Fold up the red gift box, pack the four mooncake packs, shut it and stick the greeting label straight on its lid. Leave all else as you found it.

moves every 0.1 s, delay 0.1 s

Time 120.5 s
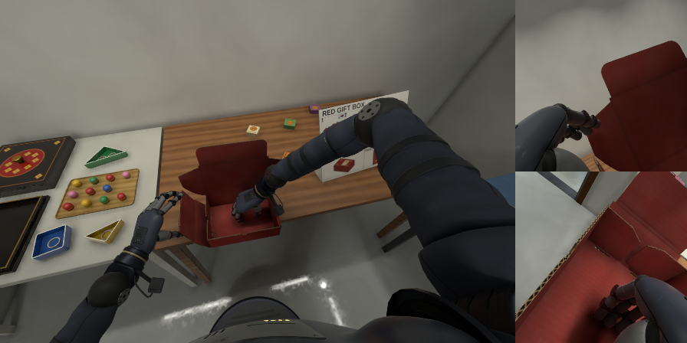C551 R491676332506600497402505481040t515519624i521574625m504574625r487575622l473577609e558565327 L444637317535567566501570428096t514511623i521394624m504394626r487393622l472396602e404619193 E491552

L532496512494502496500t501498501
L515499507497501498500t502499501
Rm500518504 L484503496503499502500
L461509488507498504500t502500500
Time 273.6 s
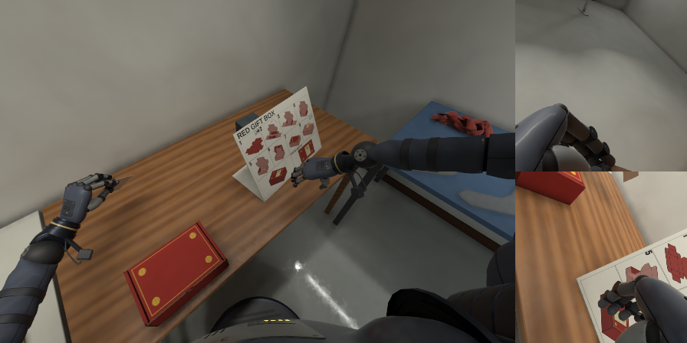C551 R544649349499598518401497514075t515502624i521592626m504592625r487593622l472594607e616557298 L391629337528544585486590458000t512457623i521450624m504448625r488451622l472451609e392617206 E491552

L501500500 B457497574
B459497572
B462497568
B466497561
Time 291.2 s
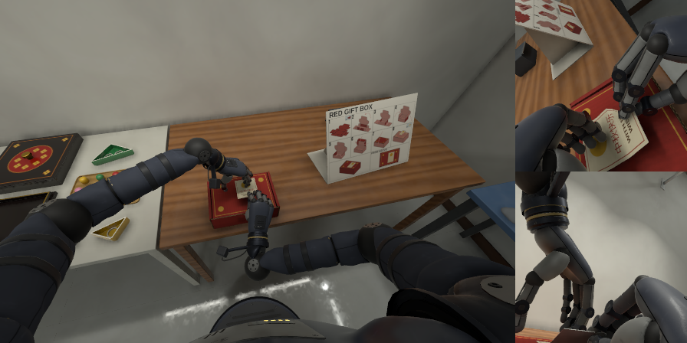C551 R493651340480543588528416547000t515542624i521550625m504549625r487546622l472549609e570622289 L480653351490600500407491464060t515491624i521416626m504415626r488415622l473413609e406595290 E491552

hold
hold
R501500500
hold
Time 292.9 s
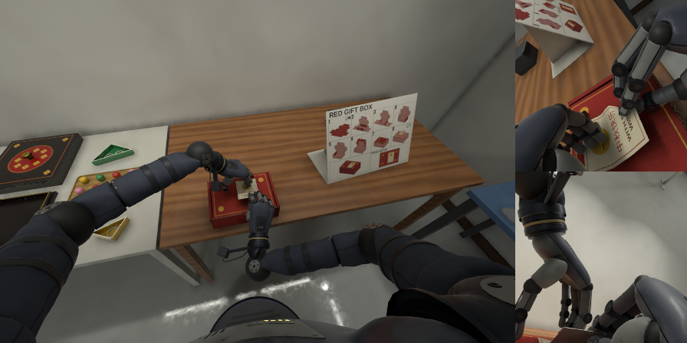C551 R494652339480543588528416547000t515541624i521550625m504549625r487546622l472549609e571622290 L481656352491600501408492463059t515491624i521417625m504415626r488415622l473413609e407596290 E491552

R500498501t500503499i500497499m500499500 Li501498500
R500497502t500499500i500501500m500501500r500501500l500501500
R501497502t500498500i500502500m500502500r500503500l500503500 Li501497500
R501497502t500496500i500505501m500504500r500504500l500504500
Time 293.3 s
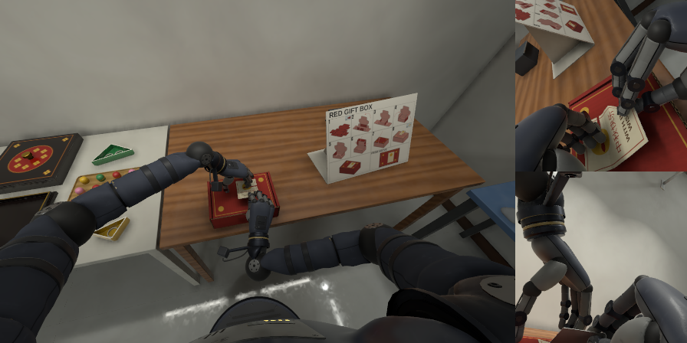C551 R494651340480543588528416547000t515541624i521551626m504549625r487547622l472549609e571622290 L481656352492600501407493463059t515491624i520417625m504415625r488415622l473413609e407596290 E491552

R501497502t500496500i500506500m500505500r500505500l499505500
R501497501t499488500i500512500m500512500r500512500l500514500 Lm500501500
R503498494t500487500i500509499m500512500r500510500l500512500e504503494 Li502497500
R504499487t500488500r501507499e507507487
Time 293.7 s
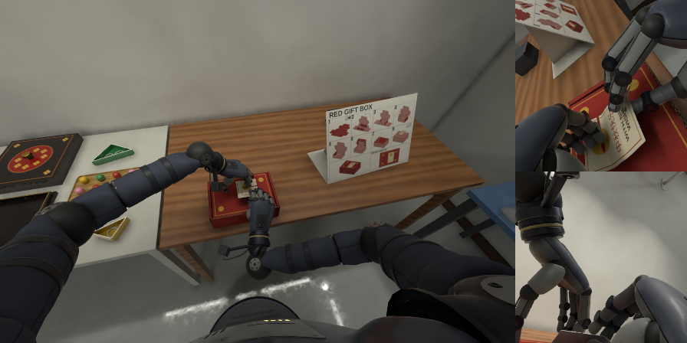C551 R495650340480543588528416547007t515535624i521558626m504556625r487553622l472556609e572622290 L481656352492600501407493463059t515491624i520417625m504415625r488415622l473413609e407596290 E491552

R504499483t501493499r500507500l501504500e507507486 Li501497500m499500500
R503498481t501498499e506507485 Li500497501
R503498481t501501499l500502500e507508482 Li499498501
R503500483499500499500t500505500 Li499499501m500499500
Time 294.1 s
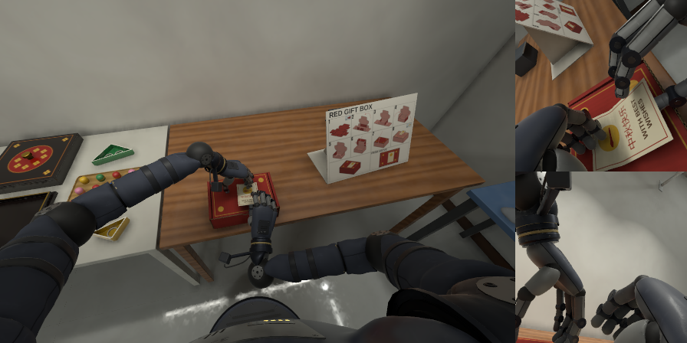C551 R496649334480543588528416547028t515521624i521564625m504565625r487564622l473566609e574624285 L481656352492600501407493463060t515491624i523414625m504417625r488415622l473413609e407596290 E491552

R501504486496497495500t500507500
R499509487492494491500 Li499500500
R498511487490493488500
R497510487490493488500 Li498500500
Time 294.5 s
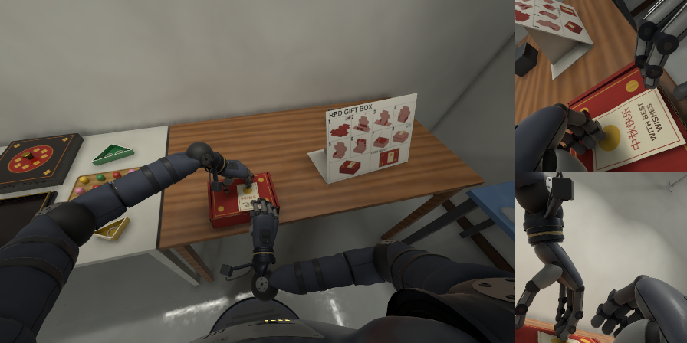C551 R496651327480550584520418553022t515528624i521564625m504565625r487565622l472567609e578626281 L481656352492600501407493463060t515491624i522415626m504416625r488415622l473413609e407596290 E491552

R497510487490493488500 L498506500
R497510487490493488500 Li498500500
R497510488490493488500
R496511489491494488500 Li499501500
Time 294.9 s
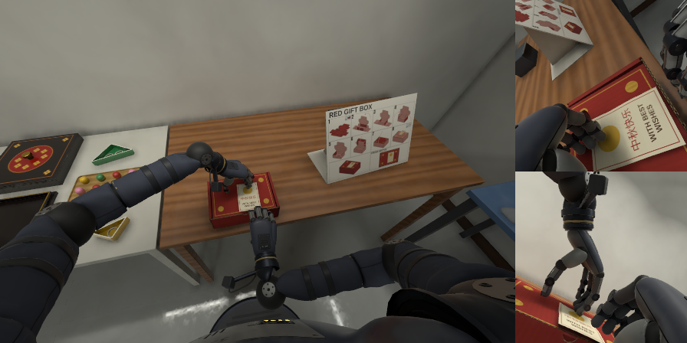C551 R495655321482563575502424565020t515529624i521564625m504565625r487565622l472567609e582624281 L481656352492600501407493463060t515491624i521415625m504416625r488415622l473413609e407596290 E491552

R497516496493496492500e499498504
R497522505496498496500
R496522514
R496517517
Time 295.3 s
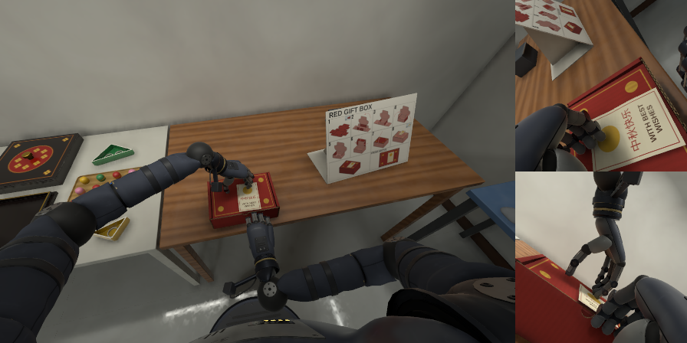C551 R494663318487574566486433573020t515529624i521564625m504565625r487565622l472567609e581624282 L481656352492600501407493463060t515491624i521415625m504416625r488415622l473413609e407597290 E491552

R498509512
R499503505 Li499501500
R500501502t500500501m500501501
R500501502
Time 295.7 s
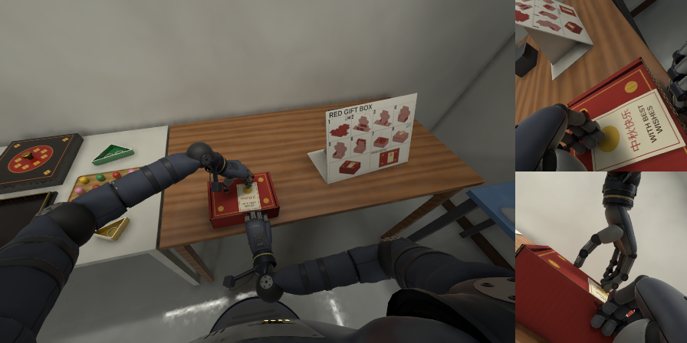C551 R493668322487574566486433573020t515529624i521564625m504563624r487565622l472567609e580624283 L481656352492600501407493463060t515491624i520415625m504416625r488415622l473413609e407597290 E491552

L498505500i500502500
Rm500502501 L499503500
L500500500i500502501
L500500502499499501500
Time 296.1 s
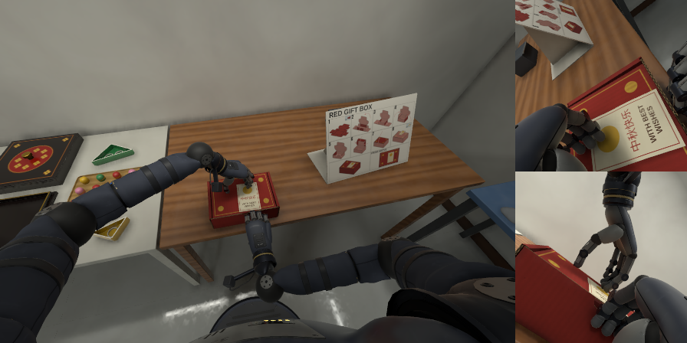C551 R493668322487574566486433573020t515529625i521564625m504563625r487565622l472567609e580624282 L481656352492600501407493463060t515491624i520415625m504416625r488415622l473413609e407596290 E491552

Rm500503501 L499500504500498501500i501502501
L497500506500498501500
L497501506500498500500
L498501506500497500500
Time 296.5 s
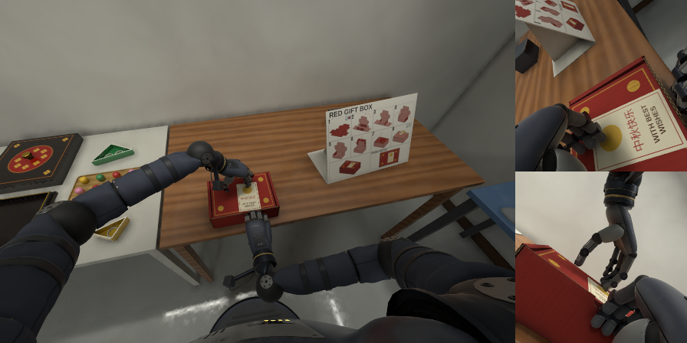C551 R493668322487574566486433573020t515529625i521564625m504564625r487565622l472567609e580624282 L481656353491600500408492461059t515491624i521417626m504416625r488415622l473413609e407596290 E491552

L498501505500497501500
Li500500499
Li499499499
hold
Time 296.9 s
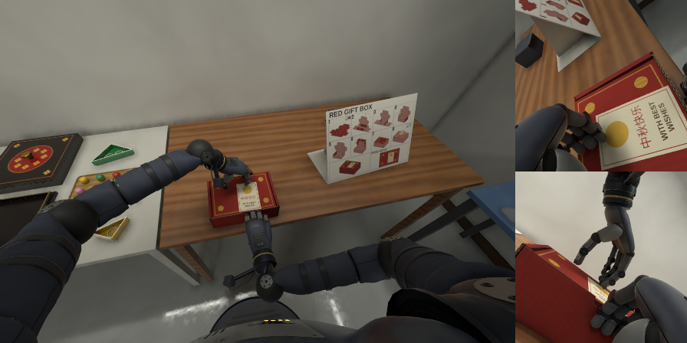C551 R493668322487574566486433573020t515529625i521564625m504564625r487565622l472567609e580624282 L480656355491600500410491458059t515491624i522417626m504416625r488415622l473413609e408596291 E491552

Rm501503501 L500501501
hold
Li500499500
R499500502500499500500 L501503499500503500500
R498500503m500502500 L502505497500505500500i500498500
L502505492
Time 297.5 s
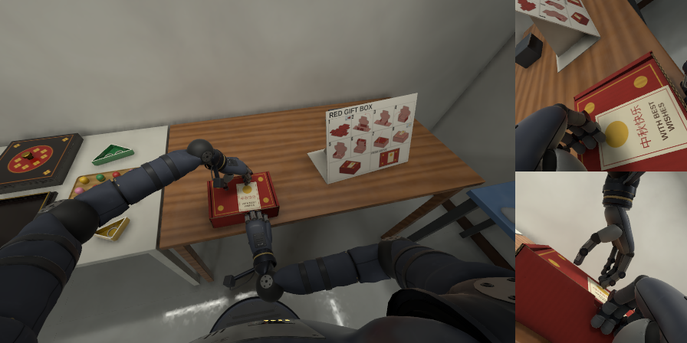C551 R493668323486574566485433573020t515529625i521564625m505564626r487565622l472567609e580624282 L480656355491600500409492460059t515491624i521417625m504416625r488415622l473413609e408596291 E491552

Rm499503501 L502505487e494500497
L502505484
L502504484i501498501
L501504484i502499501
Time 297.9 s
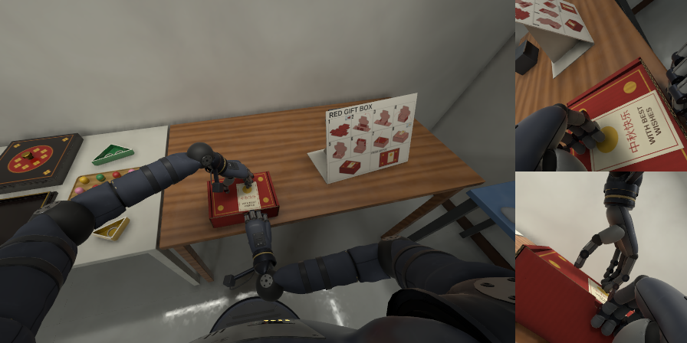C551 R493668323486574566485433572020t515529625i521564625m504563625r487565622l472567609e580624283 L481656351491600501408492462060t515491624i520415625m504416625r488415622l473413609e406596290 E491552

Rm500504501 L502504484499501501500
L502504484
L502504484i502502500
L502504484
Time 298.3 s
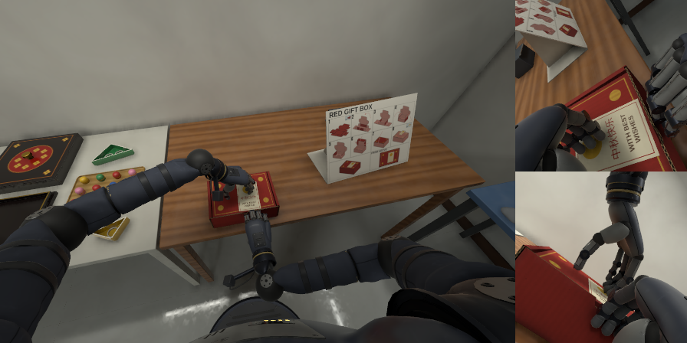C551 R493668323486574566485433572020t515529625i521564625m504563625r487565622l472567609e580624283 L482656345491600501408492462061t515491624i521413626m504416625r488415622l473413609e403597287 E491552

Rm500505501 L502504484
L501504484i501502500
L501503484
L502503484i500502500
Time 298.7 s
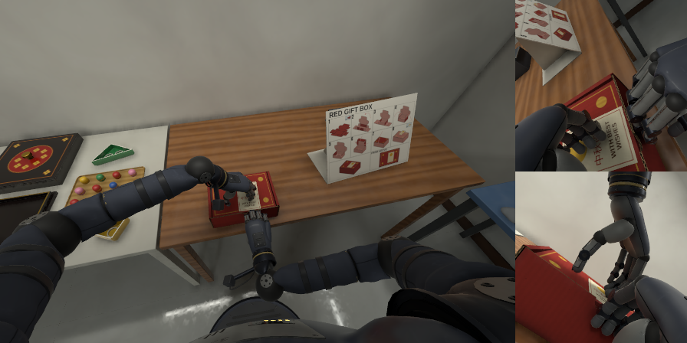C551 R493668323486574566485433572020t515529625i521564625m504563625r487565622l472567609e580624283 L483657339491600501408492462060t515491624i522415625m504416625r488415622l473413609e401598285 E491552

L502503485
Rm500505502
L500501496
L500496498
